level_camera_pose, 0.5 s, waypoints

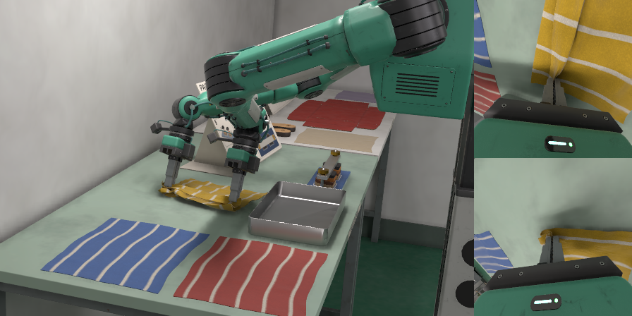R -147 586 1844, -16 92 -34, 38 38 84, 2. L 29 586 1755, -14 93 -34, 37 37 85, 2. Base. Camera 614, 2 26 96, 100 -6 0
R463646711484592466538538584002 L507647689486593466537537585002 B500500500

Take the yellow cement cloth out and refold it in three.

hold
